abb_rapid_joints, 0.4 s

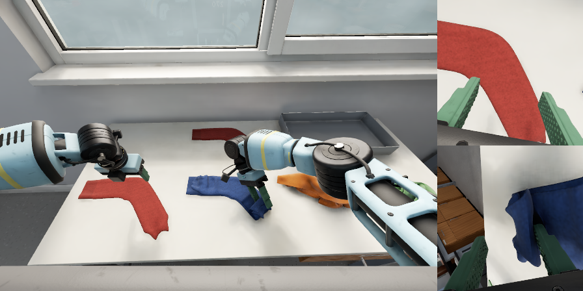R joints 92 4 -114 51 108 -110 107, 409 -151 809, -69 -41 -60, 51 32 -80, 56. L joints 99 57 -99 113 -111 72 -120, 464 280 879, 17 0 -99, 0 -100 0, 70. Torso joints 464. Base. Head 0 48. Camera 156 0 1380, 67 0 -74, 0 -100 0
T_ROB_R: MoveAbsJ [91.5,4.1,-114.1,50.6,107.7,-110.3,106.6], vmax, fine, tool0;
T_ROB_R: g_MoveTo 55.6;
T_ROB_L: MoveAbsJ [99.1,57.1,-98.7,112.9,-110.6,71.6,-120.1], vmax, fine, tool0;
T_ROB_L: g_MoveTo 70.4;
Set_torso [463.9];
Set_base [0.0,0.0,0.0];
Set_head [0.0,48.0];

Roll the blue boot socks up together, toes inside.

T_ROB_R: MoveAbsJ [91.8,2.7,-113.8,47.9,107.6,-111.5,105.2], vmax, fine, tool0;
Set_head [0.0,47.9];
